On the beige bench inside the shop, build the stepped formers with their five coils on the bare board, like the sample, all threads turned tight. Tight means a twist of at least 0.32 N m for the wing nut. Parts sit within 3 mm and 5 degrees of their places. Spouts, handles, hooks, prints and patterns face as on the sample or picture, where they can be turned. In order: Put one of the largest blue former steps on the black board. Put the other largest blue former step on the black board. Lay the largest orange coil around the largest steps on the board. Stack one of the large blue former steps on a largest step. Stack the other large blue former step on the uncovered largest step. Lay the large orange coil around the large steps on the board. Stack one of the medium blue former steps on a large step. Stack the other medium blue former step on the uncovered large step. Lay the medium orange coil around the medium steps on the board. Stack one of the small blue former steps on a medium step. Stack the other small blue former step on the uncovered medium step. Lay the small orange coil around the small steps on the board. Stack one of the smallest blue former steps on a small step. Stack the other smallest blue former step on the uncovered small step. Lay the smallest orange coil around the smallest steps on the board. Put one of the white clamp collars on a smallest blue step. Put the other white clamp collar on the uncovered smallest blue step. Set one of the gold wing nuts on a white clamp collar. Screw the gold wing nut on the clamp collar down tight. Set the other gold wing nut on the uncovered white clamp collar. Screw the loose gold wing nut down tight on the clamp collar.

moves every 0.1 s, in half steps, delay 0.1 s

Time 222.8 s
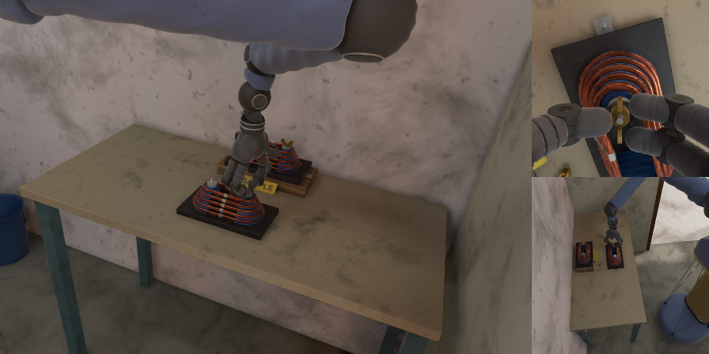C530 R502652488500600500436500423011t500482658i515516660m485515660e534520396

Ri500496500m500495500
Ri500496500m500495500
Ri500496500m500501500
Ri500496500
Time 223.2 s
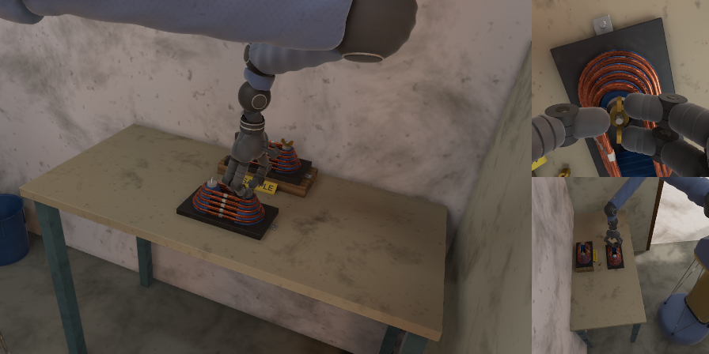C530 R501652488500600500436500423008t500480658i515511660m485511661e534520396

Rt500503500i500500499m500498499
Rt500508497i500497498m500493497
Rt500513493i500492495m500488494
Rt500517490i500487493m500485492
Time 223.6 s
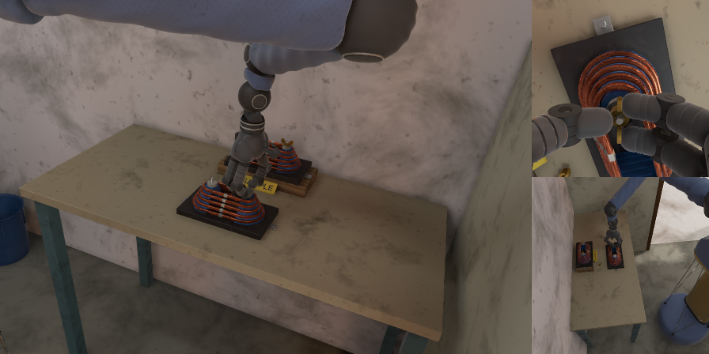C530 R502652488500600500436500423005t500483658i515510659m485510660e534520396

R497496499500512500500i500488493
R499496498500536500500i500487493m500484492
R499496498500550500500t500517490m500483491
R499498498500552500500m500482490
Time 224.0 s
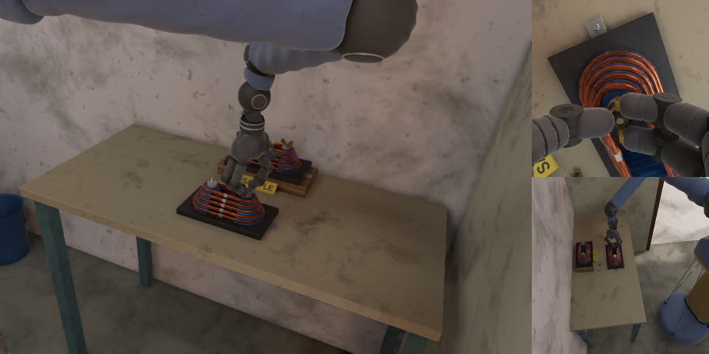C530 R501652488500600500427500432003t500483658i515508659m485511661e534520395

R499498498498540501500i500490494m500480489
R499500498498520501500
hold
hold
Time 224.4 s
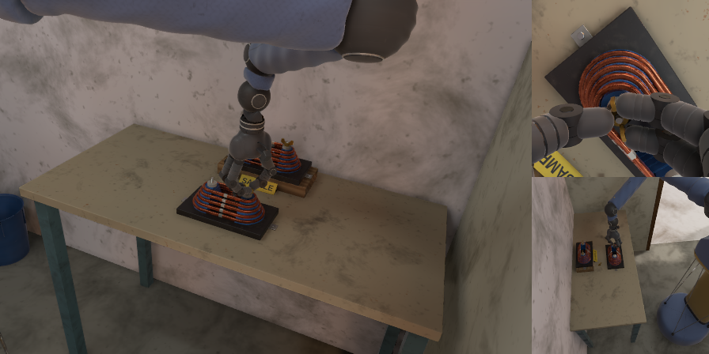C530 R501652488500600501412501453004t500483659i515506659m485514662e534520395

R499500498498524501500i500492494m500478487
R499500498498542501500e501498506
R499500498498544501500
R499500498498538501500i500493495m500479488
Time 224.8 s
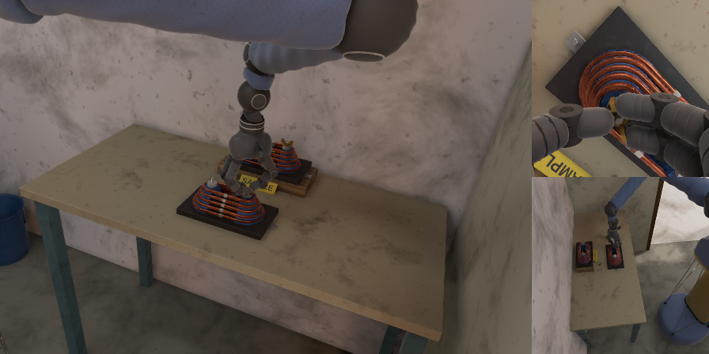C530 R501652488500600501406501465004t500483659i515505659m485514662e534520395

R499500498498526501500
Ri500495497m500477487
hold
hold
